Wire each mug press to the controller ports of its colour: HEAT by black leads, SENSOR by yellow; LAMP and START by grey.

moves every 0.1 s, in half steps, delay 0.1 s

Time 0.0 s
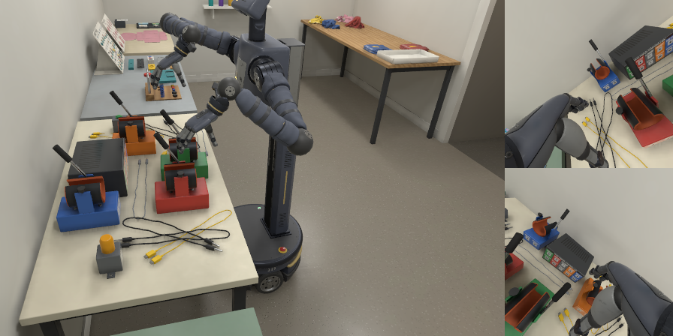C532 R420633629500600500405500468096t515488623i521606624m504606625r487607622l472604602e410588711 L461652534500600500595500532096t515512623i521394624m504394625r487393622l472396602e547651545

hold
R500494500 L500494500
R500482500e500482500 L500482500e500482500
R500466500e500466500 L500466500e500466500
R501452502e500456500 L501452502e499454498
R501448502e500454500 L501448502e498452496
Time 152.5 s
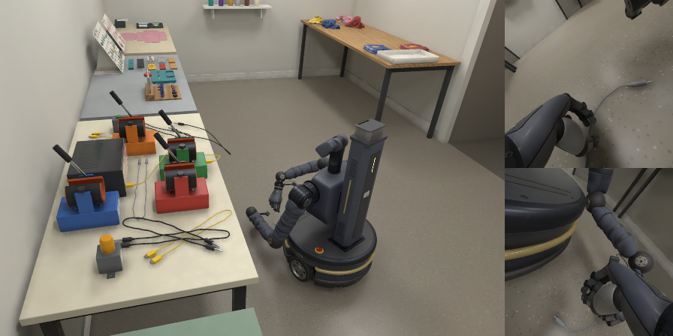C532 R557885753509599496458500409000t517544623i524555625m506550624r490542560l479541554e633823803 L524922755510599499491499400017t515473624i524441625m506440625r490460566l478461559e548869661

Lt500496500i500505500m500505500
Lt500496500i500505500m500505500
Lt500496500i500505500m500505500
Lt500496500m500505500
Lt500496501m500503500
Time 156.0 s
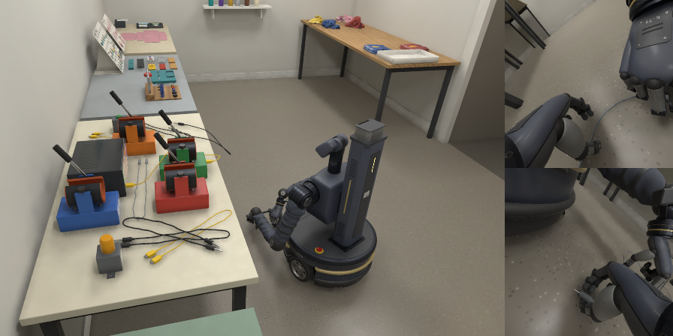C532 R559924762507599492443497418018t515531624i524563625m507564625r490540566l479539560e637842793 L521921756510599503526500404045t515483624i524423625m507423626r490460566l479461560e550870657

Rt500503500i500496500m500494500
Rt500504500i500495500m500494499
Ri500495500m500493499
Rt500499500i499500500m500494499
Rt500502499i500499499m500499499
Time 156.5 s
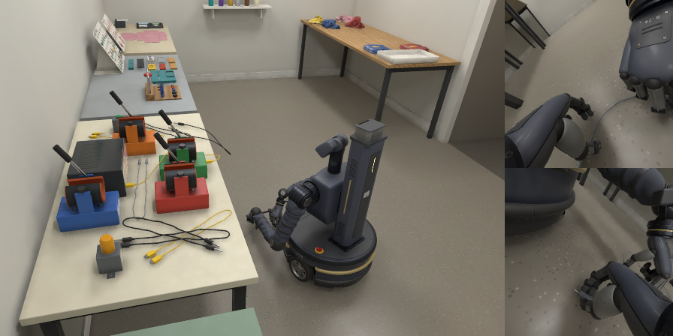C532 R559924762507599492443497418009t515534625i524558626m507559626r490540566l479539560e637842793 L521921756510599503526500404045t515483624i524423625m507423626r490460566l479461560e550870657

Rt501509497i499496498m499497498r500500499l500500499
Rt501515495i499493498m499495497r500500497l501500497
Rt501516495i499492498m499493497
Rr500500497
Rr500500497l501500497
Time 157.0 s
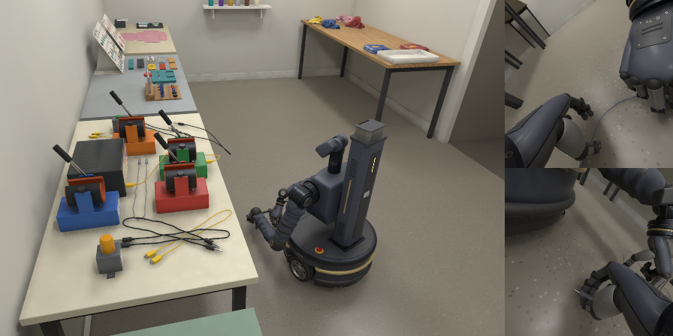C532 R559924762507599492443497418007t515536624i524558625m506558625r491540563l479539557e637842793 L521921756510599503526500404045t515483624i524423625m507423626r490460566l479461560e550870657

R500504500i498492497m500493497 L500506500
Rr500500497 L500512500
R502506499r499500497l500500498 L500512500
L500510500
L500506500
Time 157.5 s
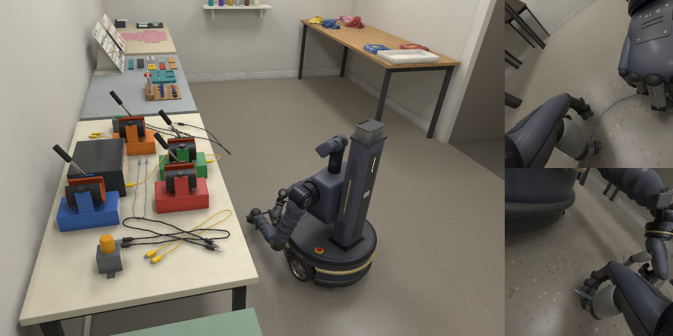C532 R559924762507599492443497418007t515536624i524557625m507558625r490540559l479539554e637842793 L521923756510599503526500404045t515483624i524423625m507423626r490460566l479461560e550870657

R502502499r500501498l500501498
R501488502500494500500
R499468503500488500500
R494442511500480500500
R489426524502476499500r500502499l500501499
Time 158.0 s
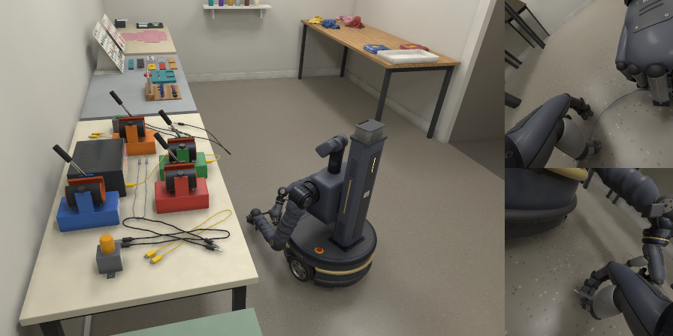C532 R559920762507599493448497415007t515536624i524557625m507558625r490541557l479540552e637841794 L521924756510599503526500404045t515483624i524423625m507423626r490460566l479461560e551870657

R483422536502472499500
R481424541500470500500
R481426546499472498500
R479426548501472497500
R479428548502472499500
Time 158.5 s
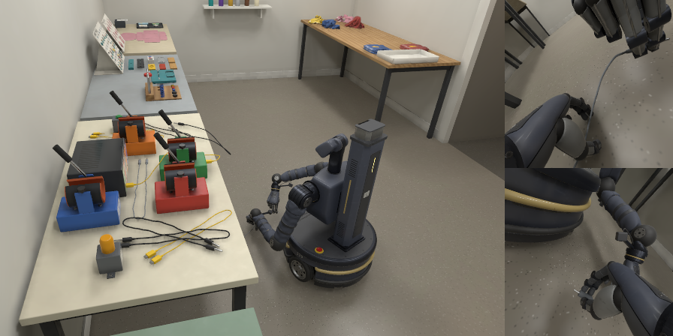C532 R554898775510599496474499403007t515536624i524557625m507558625r490542556l478541551e627827798 L521924756510599503526500404045t515483624i524423625m507423626r490460566l479461560e551870657

R481428546502472499500 Lt500496500i500503500m500504500
R482430545502472499500 Lt500494500i500505500m500506500
R481434541502474499500 Li500505500
R486450532500480500500 Lt500495500i500505500m500506500
R490466522500488500500 L500498500t500496500i500505500m500506500
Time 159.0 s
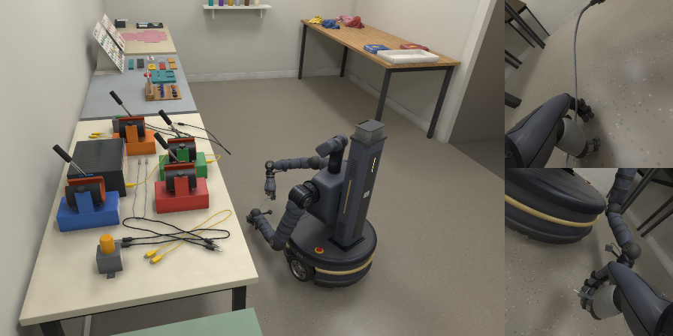C532 R549880786510600499498500400007t515536624i524557625m507558625r490542556l478541551e616816797 L521924756510599503526500404033t515477624i524429625m507429626r490460566l479461560e551870657

R497482512502494499500 L500496500t500496500i500505500m500506500
Lt500496500i500505500m500506500
L500498500t500496500i500505500m500506500
L500498500t500495500i500505500m500506500
Lt500495500i500505500m500506500
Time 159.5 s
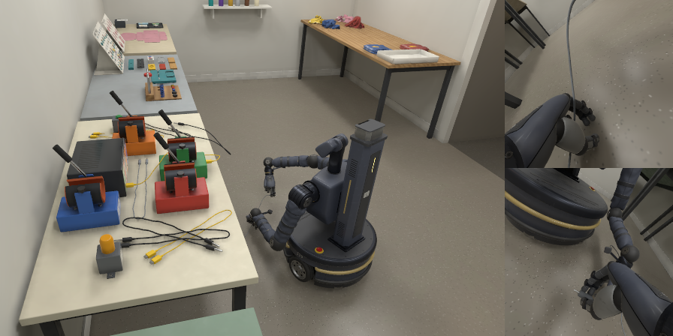C532 R549878787510599500500500400007t515536624i524557625m507558625r490542556l478541551e614815796 L521923756510599503526500404020t515472625i524436625m507438626r490460566l479461560e550870657

L500498500t500495500i500505500m500506500
Lt500495500i500505500m500506500
Lt500495500i500506500m500506500
Lt500495500i500506500m500506500
Lt500495500i500506500m500506500
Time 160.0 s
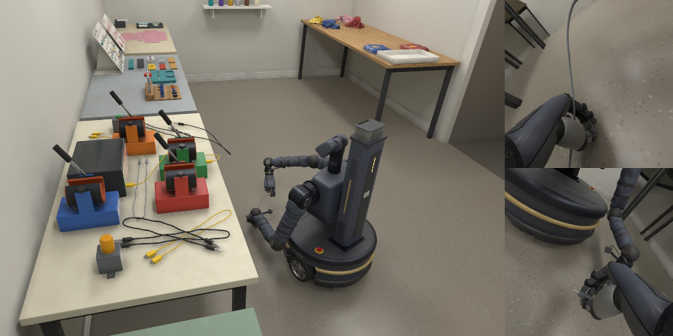C532 R549878787510599500500500400007t515536624i524557625m507558625r490542556l478541551e614815796 L521923756510599503526500404003t515464625i524445626m507448626r490460566l479461560e550870657

Lt500495500i500506500m500506500
Lt500495500i500506499m500504499
Lt500494500i499505499
Lt500493500
Lt500492499m499502499
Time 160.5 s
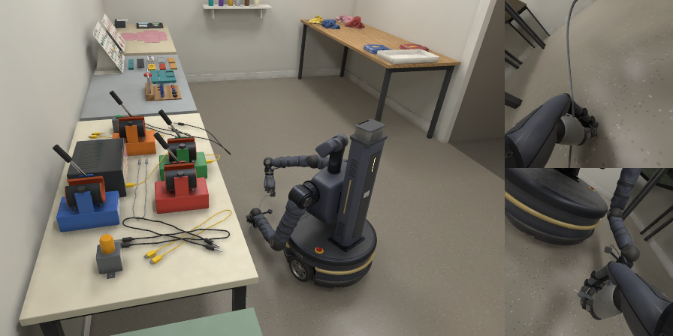C532 R549878787510599500500500400007t515536624i524557625m507558625r490542556l478541551e614815796 L521923756510599503526500404000t515460626i524451625m507451626r490460566l479461560e550870657

Lt500493497i499503499m499504498
Lt501486495i498506497m499507496r500500498l500500498
Lt502480493i497509497m499510495r500500497l501500497
Lt502480492i497509496m498510494r500500497
R504508500 L500490500500504500500t501480493r500500497l501499497
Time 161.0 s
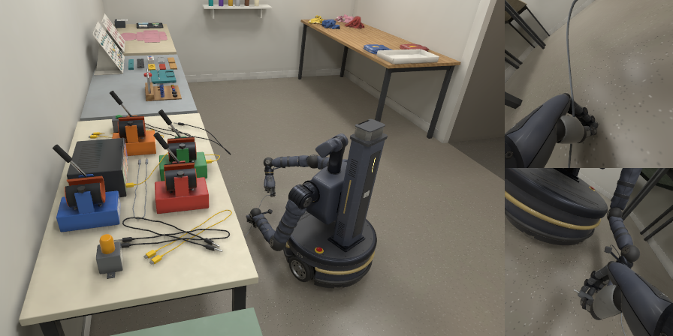C532 R549878787510599500500500400007t515536624i524557625m507558625r490542556l478541551e614815796 L521923756510599503526500404000t516458625i524452625m508451626r490460564l479461558e550870657

R512524503 L500472500500508500500r500500497
R522542506 L500450496500512500500r500500497l500500498e496498500
R527552508 L500436491500516500500r500500497l500500498e492496497
R530556509 L499432483500520500500l500500498
R532556508 L499432472500520500500r500499497l500499498
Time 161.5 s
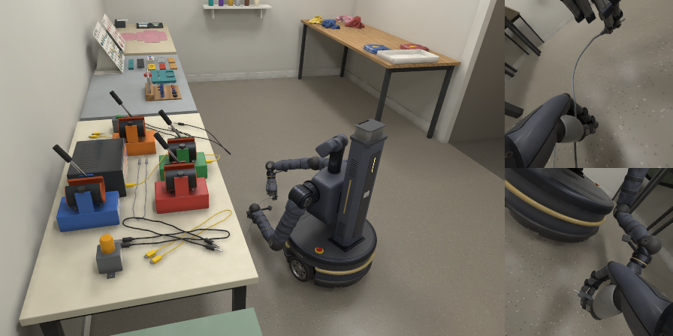C532 R554887789510599500500500400007t515536624i524557625m507558625r490542556l478541551e617819797 L521912754510599502516500401000t514455625i524452625m504453625r490460560l479460554e549869657

R532556508 L499438461499520498500l500499498
R530556509 L499444452499520498500l500499498
R530556509 L498446451500520500500r499499499
R530558509 L499448448500520500500
R532558508 L499448448499520498500r500499499
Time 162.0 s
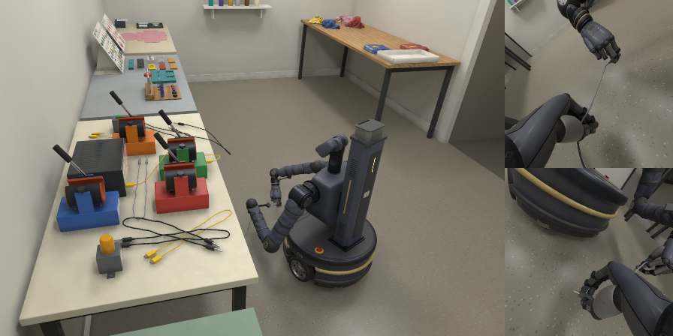C532 R562902791510599500500500400006t514536624i523556625m507559625r490542556l478541551e622826796 L521895743510600501497501400000t515455625i524451625m504453625r490459557l478459551e541865648

R530556509t501506498i500498499r499501500l500501500 L497448449499520498500r500499499
R525558507t501506498i500497499m500497499 L497448449500520500500
R519558505t500494503i501501502m500501502r500498510l501498509 L498450451500518500500r500499499
R510538502t500497503i501500502m500499503 L500468470499512498500
R503512501i500498501m500498502
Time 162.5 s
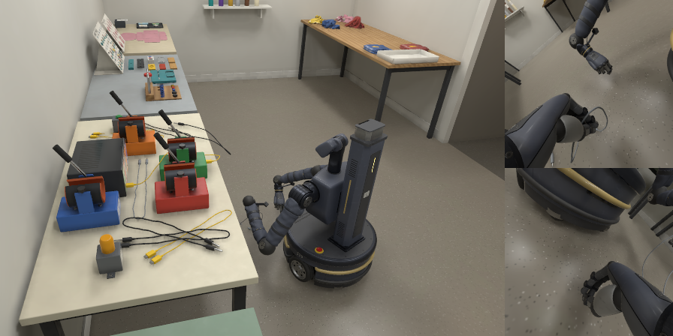C532 R569918793510599500500500400000t515542623i524553625m506553624r490541561l479540555e623833793 L520882729510600499480501402000t514455625i524451625m504453625r490458556l478459551e534859637

Rt500503501i500497500
R500500500t501505499i499496499m500497499 L500500500
Rt501512496i498493498m499494497r500500497l500500498
Rt502515494i498492497m499492496
Rt501508497i499495498m500496498r500500497l501500497
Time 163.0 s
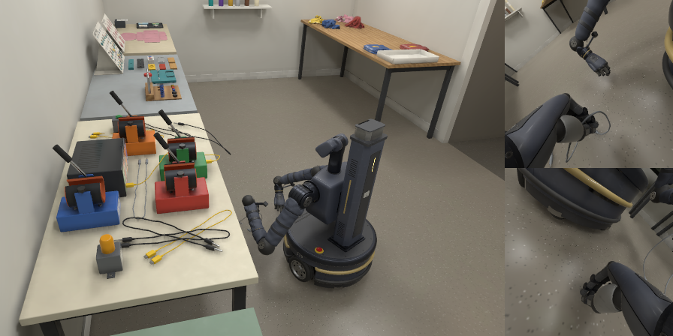C532 R569919793510599500500500400000t515543624i524550626m506550625r490540564l479539558e623834792 L520881729510599498479501402000t514455625i524451625m504453625r490457556l478459551e533858636

Rt500502499i500498499m500498499r500500497l501500497
Rr500500497
Rt500504499r500501498l500501498
hold
Le481482486
